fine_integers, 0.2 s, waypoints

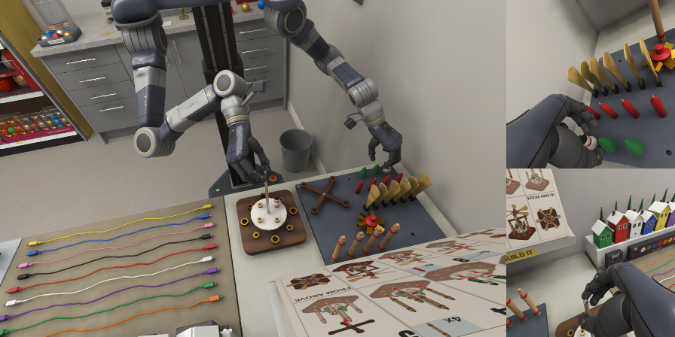R 497 41 233, 42 49 -76, 76 -65 0, 17, tips 15 31 124, 24 63 125, 6 63 126, -10 40 66, -21 39 60. L 412 448 68, 4 3 -100, -85 -53 -5, 28, tips 15 -26 125, 24 -69 126, 7 -68 125, -10 -40 66, -21 -39 59. Base. Camera 883 -16 708, -65 5 -76, 19 98 -9
49750,4123,23314,-24550,-11380,-9035,1707,1451,3080,12444,2409,6290,12537,580,6285,12555,-978,4003,6601,-2099,3869,5988,41244,44815,6771,-27092,14963,-247,2771,1453,-2557,12472,2400,-6863,12557,681,-6792,12530,-970,-4030,6593,-2135,-3869,5934,0,0,0

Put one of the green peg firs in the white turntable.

49705,4084,23335,-24878,-10907,-9109,1705,1454,3060,12447,2404,6217,12532,575,6216,12552,-983,3998,6586,-2071,3864,5995,41255,44778,6800,-27083,14962,-254,2777,1464,-2499,12411,2451,-6911,12487,679,-6798,12527,-972,-4017,6587,-2073,-3860,5943,-15,-10,-3
